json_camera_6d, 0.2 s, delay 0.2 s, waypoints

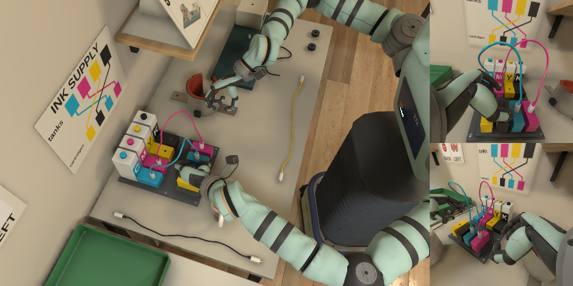R 14 -89 973, -9 94 34, -99 -13 8, 12, tips 14 22 91, 14 57 91, 5 36 62. L -55 49 917, 2 -37 93, 100 2 -1, 16, tips 14 -19 91, 14 -59 91, 5 -36 62. Base. Camera 1739, 0 -50 -87
{"right": {"position": [0.014, -0.089, 0.973], "rotation": [-0.116, 0.330, -0.937, -0.989, -0.128, 0.077], "gripper": 0.012, "thumb": [0.014, 0.022, 0.091], "index": [0.014, 0.057, 0.091], "middle": [0.005, 0.036, 0.062]}, "left": {"position": [-0.055, 0.049, 0.917], "rotation": [0.011, -0.930, -0.368, 1.000, 0.017, -0.012], "gripper": 0.016, "thumb": [0.014, -0.019, 0.091], "index": [0.014, -0.059, 0.091], "middle": [0.005, -0.036, 0.062]}, "base": [0.000, 0.000, 0.000]}

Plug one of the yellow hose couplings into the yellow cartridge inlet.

{"right": {"position": [0.022, -0.092, 0.975], "rotation": [-0.128, 0.400, -0.908, -0.988, -0.136, 0.079], "gripper": 0.012, "thumb": [0.014, 0.021, 0.091], "index": [0.014, 0.058, 0.091], "middle": [0.006, 0.036, 0.062]}, "left": {"position": [-0.035, 0.059, 0.876], "rotation": [0.042, -0.970, -0.238, 0.998, 0.051, -0.029], "gripper": 0.045, "thumb": [0.013, 0.001, 0.104], "index": [0.012, -0.079, 0.104], "middle": [0.005, -0.036, 0.062]}, "base": [0.000, 0.000, 0.000]}
